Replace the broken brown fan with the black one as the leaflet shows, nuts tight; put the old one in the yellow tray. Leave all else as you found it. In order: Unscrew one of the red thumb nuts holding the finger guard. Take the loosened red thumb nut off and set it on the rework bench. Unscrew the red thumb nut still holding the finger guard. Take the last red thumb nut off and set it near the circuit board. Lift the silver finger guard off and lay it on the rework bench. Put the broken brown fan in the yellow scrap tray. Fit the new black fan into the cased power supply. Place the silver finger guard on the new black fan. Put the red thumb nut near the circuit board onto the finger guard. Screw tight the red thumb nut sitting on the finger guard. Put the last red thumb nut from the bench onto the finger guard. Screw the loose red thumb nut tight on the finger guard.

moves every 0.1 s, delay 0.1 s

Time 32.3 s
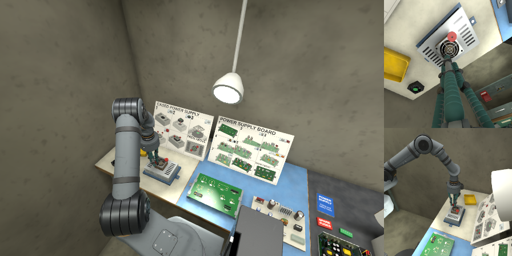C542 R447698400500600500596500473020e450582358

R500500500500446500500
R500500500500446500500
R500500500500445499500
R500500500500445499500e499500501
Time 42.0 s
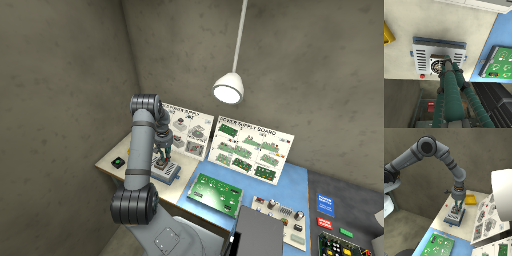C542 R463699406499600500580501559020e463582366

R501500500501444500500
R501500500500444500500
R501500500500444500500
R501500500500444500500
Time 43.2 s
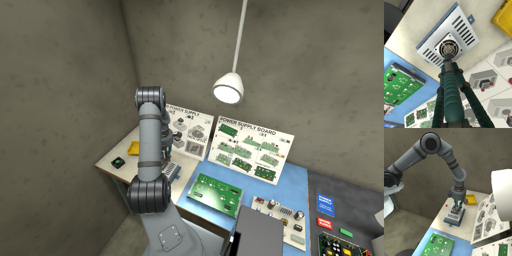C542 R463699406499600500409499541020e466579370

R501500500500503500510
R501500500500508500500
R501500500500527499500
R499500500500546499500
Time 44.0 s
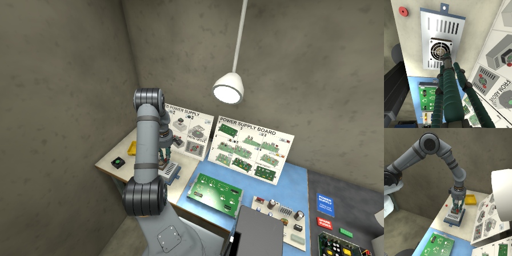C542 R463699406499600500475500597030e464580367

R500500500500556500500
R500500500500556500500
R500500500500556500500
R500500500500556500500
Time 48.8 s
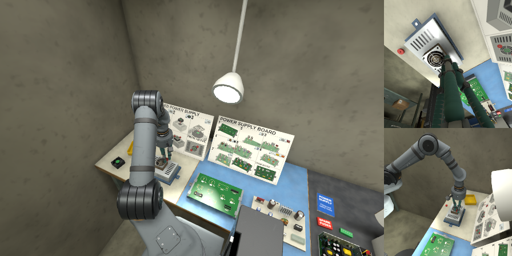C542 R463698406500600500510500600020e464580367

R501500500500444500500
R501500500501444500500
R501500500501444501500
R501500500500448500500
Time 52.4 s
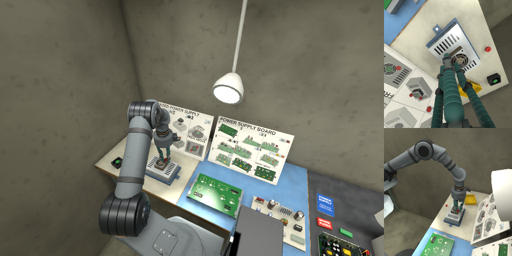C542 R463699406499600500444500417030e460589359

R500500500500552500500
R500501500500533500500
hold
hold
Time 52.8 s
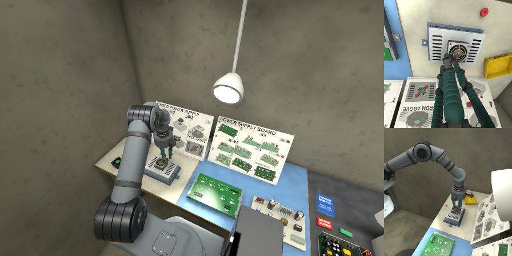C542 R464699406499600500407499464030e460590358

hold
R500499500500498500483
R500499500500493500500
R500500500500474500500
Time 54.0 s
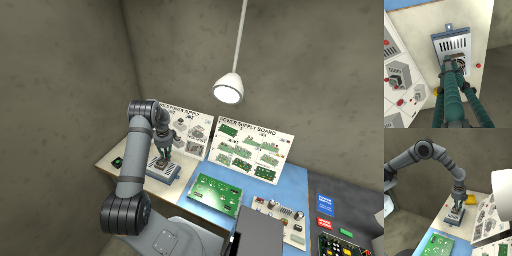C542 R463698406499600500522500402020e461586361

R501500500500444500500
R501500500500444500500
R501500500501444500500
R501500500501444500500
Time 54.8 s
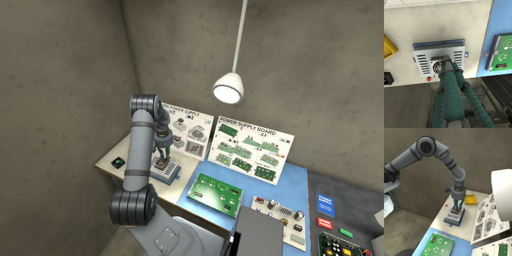C542 R463698406499600500595501532020e462582364

R501500500500444500500
R501500500500444500500
R501500500500444500500
R501500500501444500500
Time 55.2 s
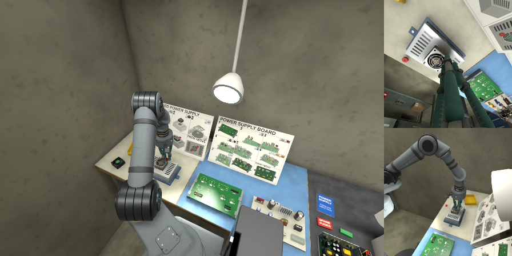C542 R463698406499600499530501595020e464581367

R501500500501444500500
R501500500500444500500
R501500500500444500500
R501500500500444500500
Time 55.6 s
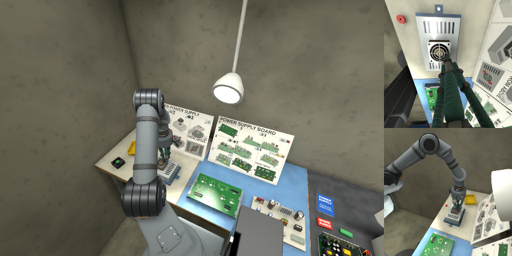C542 R463698406499600500449500586020e465579368

R501500500501448500500e501499501
R501500500501468500500
R501500500500488500500
hold
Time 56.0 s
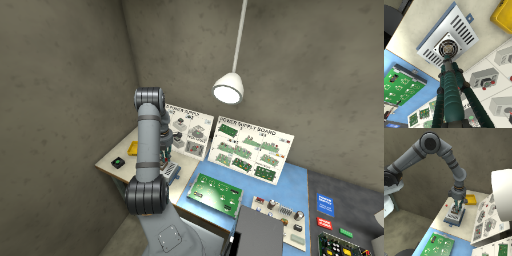C542 R463698406499600500409499542020e466579369

hold
R501500500500503500510
R501500500500508500500
R501500500500527500500
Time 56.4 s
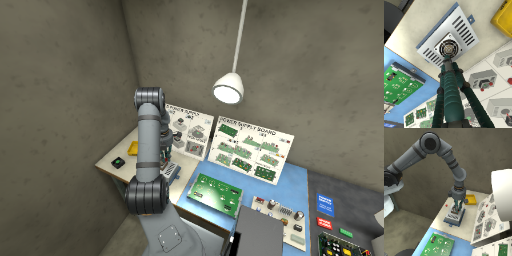C542 R464698406499600500410499544024e466579369

R499500500500546500500
R499500500499554499500
R499500500499555500500
R500500500500556500500
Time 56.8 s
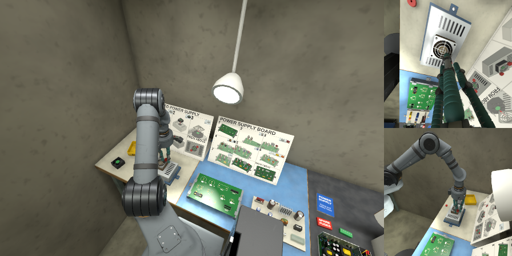C542 R464698406500600500456500590030e464580368

R500500500500556500500
R500500500500556500500
R500500501500556500500
R500500500499556500500
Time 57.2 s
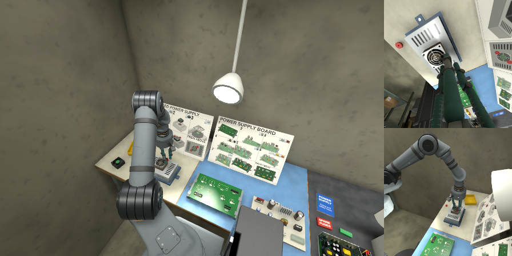C542 R463698406499600500537500593030e463581366

R500500500499556500500
R500500500500556500500
R500500500500556499500
R500500500500555499500
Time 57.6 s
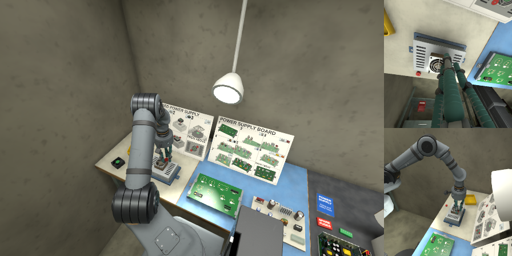C542 R463698406499600500594501534030e462583365

R500500500500555500500
R500500499500556500500
R500500500500556500500e497507494
R500500500500556500500
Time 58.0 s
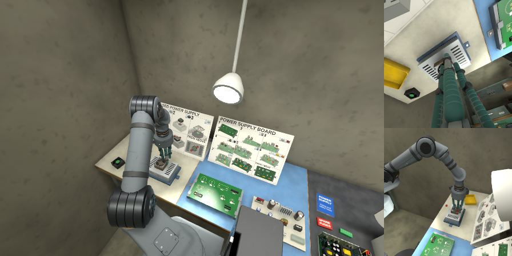C542 R464698406500600500593500462030e462584363

R500500500500556500500
R500500500500556500500
R500500501500555500500
R500500500500555500500
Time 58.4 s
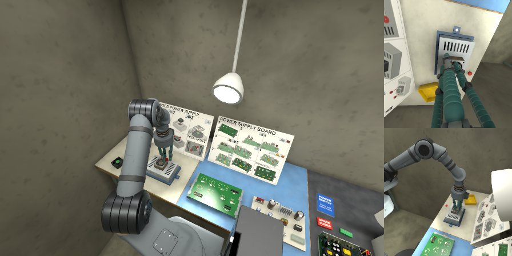C542 R463698406499600500534500406030e461586361

R500500500499556500500
R500500500499556500500
R500500500500552499500
R500500500500533499500
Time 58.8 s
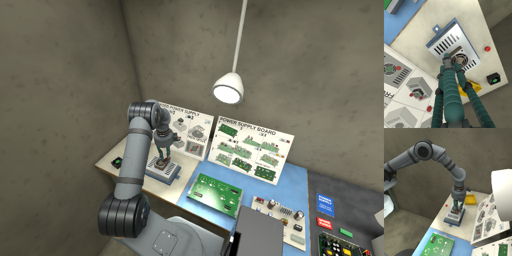C542 R464698406499600499445499417030e460588359

R499500500
hold
R500500500500500500500
hold
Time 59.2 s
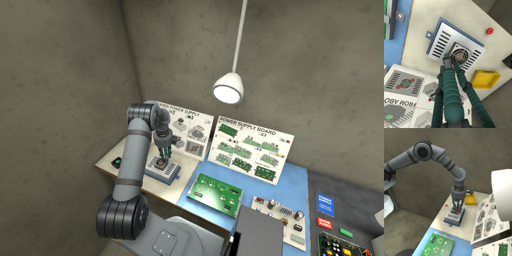C542 R463698406500600500430499429030e460589359

R500500500500499500483
R500500500500497500500
R500500500500493500500
R500500500500475500500
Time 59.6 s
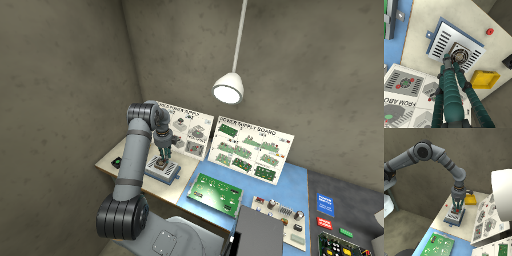C542 R463698406500600500431499428025e460589359

R501500500500455500500
R501500500501445500500
R501500500501444500500
R501500500500444500490
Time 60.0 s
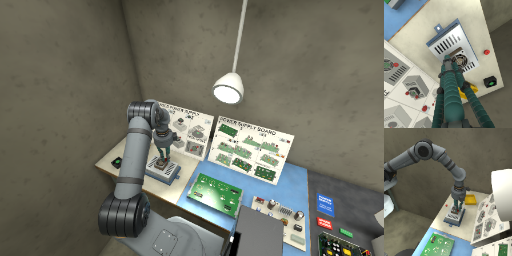C542 R463698406500600500480500402020e460587360

R501500500500444500500
R501500500500444500500
R501500500500444500500
R501500500500444500500
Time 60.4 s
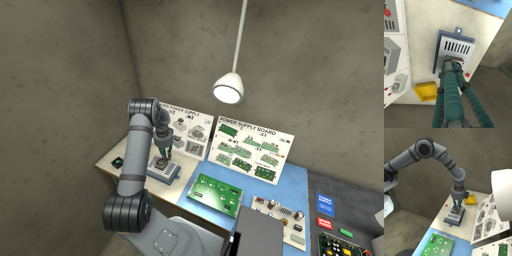C542 R463698406499600500568500426020e461585362

R501500500500444500500
R501500500500445500500
R501500500500444500500
R501500500500444500500
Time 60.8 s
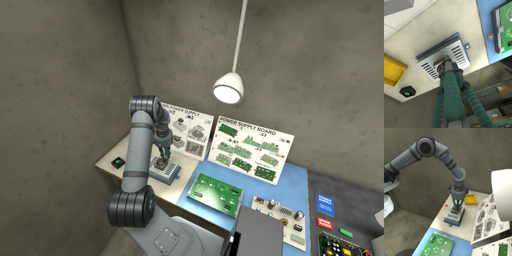C542 R463698406499600500600501501020e462583364

R501500500500444500500
R501500500500444500500
R501500500500444500500e501498501
R501500500501444500500
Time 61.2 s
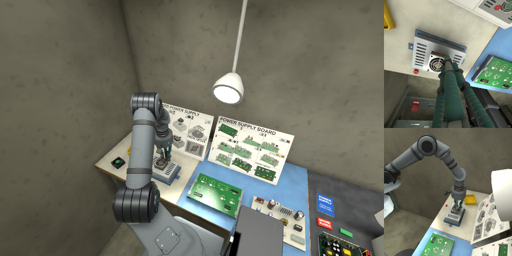C542 R463698406499600500566501575020e463581366

R501500500501444500500
R501500500500444500500
R501500500500445500500
R501500500500445500500
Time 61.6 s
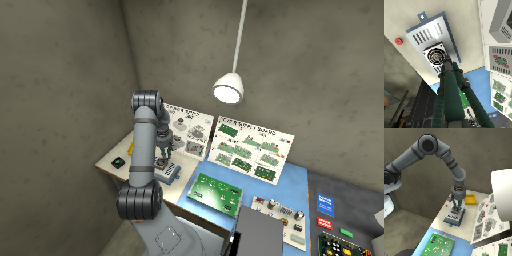C542 R463698406499600500488500599020e464580367

R501500500500444500500
R501500500500444500500
R501500500501448500500
R501500500501467500500
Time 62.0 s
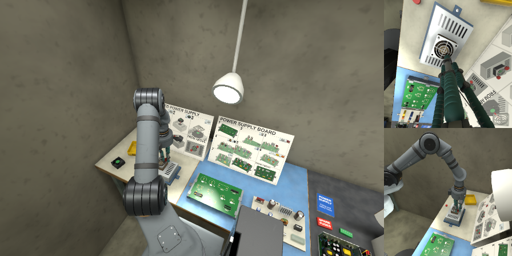C542 R463698406499600500419500559020e465579369

R501500500500488500500
hold
hold
R501500500500503500510
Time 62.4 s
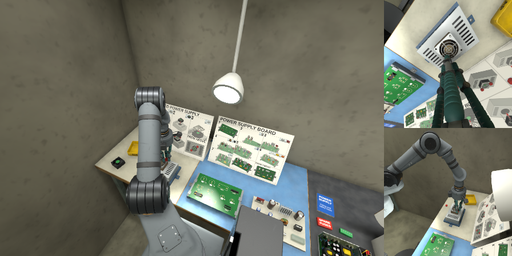C542 R463698406499600500409499541020e466579369

R501500500500508500500
R501500500500526500500
R499500500500544500500
R499500500499552499500
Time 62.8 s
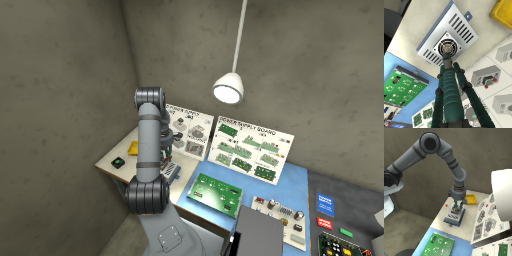C542 R463698406499600500423499564030e465579368

R499500500499554500500
R500500500500554500500
R500500500500554500500
R500500500500554500500
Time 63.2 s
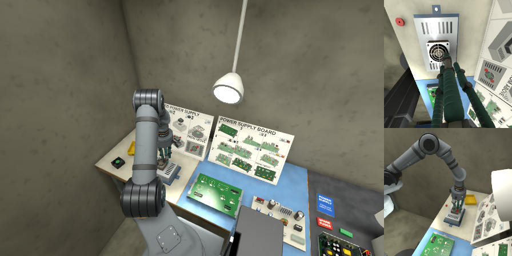C542 R463698406499600500493500600030e464580367

R500500500500554500500
R500500500499554500500e496506493
R500500500499554500500
R500500500500554499500
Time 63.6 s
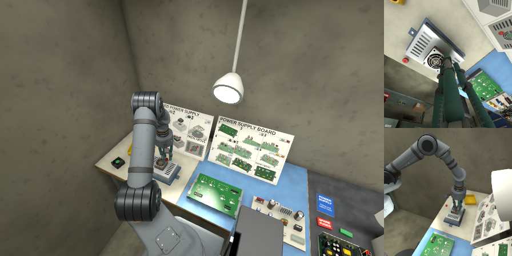C542 R463698406499600499568501574030e462582365

R500500500500554499500
R500500500500554500500
R500500500500554500500
R500500500500554500500
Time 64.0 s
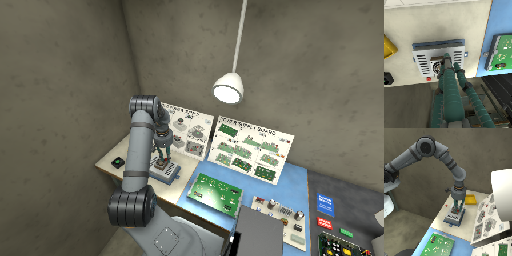C542 R463698406499600500600501502030e461584363

R500500500500554500500
R500500501500554500500
R500500500500554500500
R500500500500554500500
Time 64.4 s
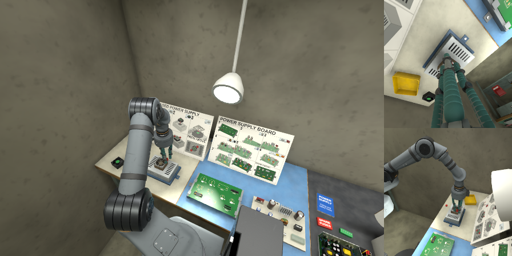C542 R463698406499600500577500436030e461585362

R500500500500554500500
R500500500500554500500
R500500500499554500500
R500500500499554500500
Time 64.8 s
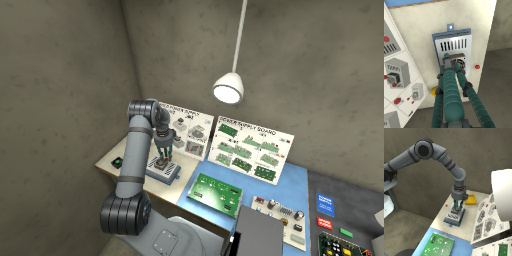C542 R463698406499600500507500400030e460587361

R500500500500551499500
R500500500500532499500
R500500500500511500500
hold
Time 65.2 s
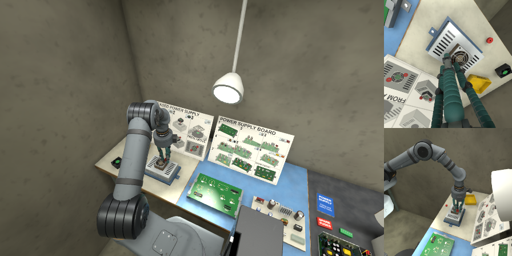C541 R463698406500600500442499419030e460588360

hold
R500500500500498500483
R499500500500493500500
R499500500500475500500
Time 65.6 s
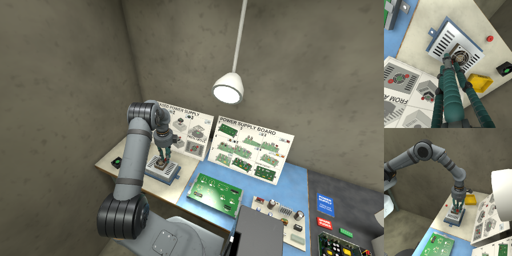C542 R464698406499600500443499418027e460588360

R500500500500456500500
R501500500501447500500
R501500500501446500500
R501500500500446500500
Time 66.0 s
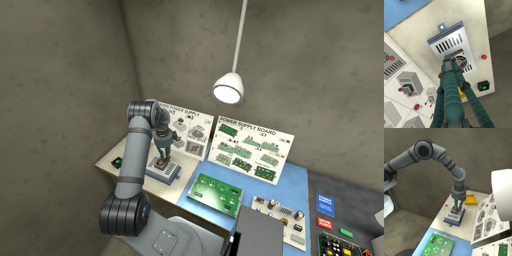C542 R463698406499600500504500400020e460586361

R501500500500446500490
R501500500500446500500
R501500500500445500500
R501500500500446500500
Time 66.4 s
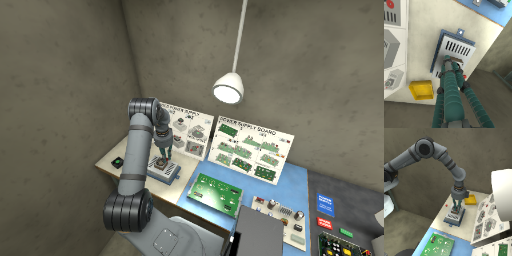C542 R463698406499600500575500434020e461584363

R501500500500446500500
R501500500500446500500
R501500500500446500500
R501500500501446500500
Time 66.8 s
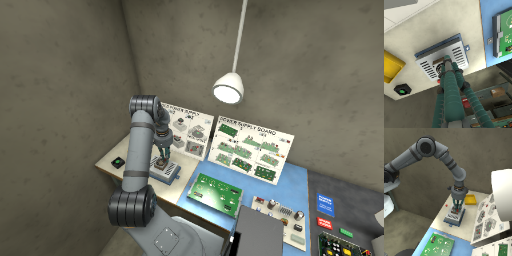C542 R463698406500600499600500499020e462583364

R501500500501446500500
R501500500500446500500
R501500500500446500500e501499501
R501500500500446500500
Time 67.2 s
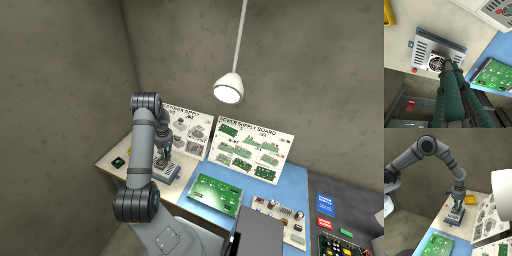C542 R463698406499600500570501572020e463581366

R501499500500446500500
R501499500500446500500
R501499500500445500500
R500499500501445500500
